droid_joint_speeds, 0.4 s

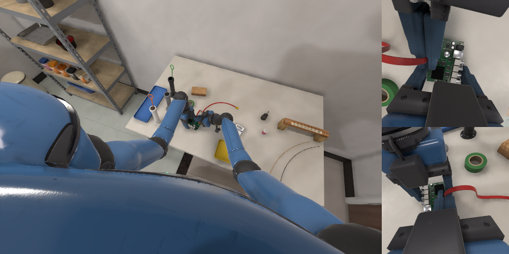R joints -22 24 52 53 -54 -80, 558 136 49, 17 77 -61, 98 -21 0, 5. L joints 1 19 68 14 -90 -104, 532 170 18, -5 -25 -97, -98 21 0, 73. Torso joints 755. Camera 87 19 861, 44 14 -89, 31 -95 0

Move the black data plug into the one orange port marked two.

[0.00, -0.02, 0.04, -0.01, -0.01, 0.01, 1.00, 0.00, 0.00, 0.01, 0.00, 0.00, 0.00, 0.33, 0.000]
